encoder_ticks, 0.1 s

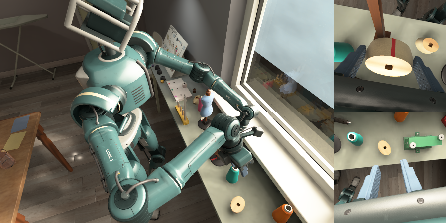R joints 91 53 -86 107 -105 83 15, 516 -241 335, 34 -2 -94, 58 -78 23, 36. L joints 70 1 -84 43 -83 91 -115, 483 -6 146, -42 -19 -89, -42 91 1, 82. Torso joints 485. Base. Camera 391 -597 941, -20 68 -71, 98 20 -8
3087,2655,1067,3263,858,2997,2222,36,2841,2063,1092,2537,1106,3080,738,82,485,0,0,2048

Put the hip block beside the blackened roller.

3087,2655,1067,3263,858,2997,2222,36,2829,2050,1087,2509,1102,3069,720,80,485,0,0,2048
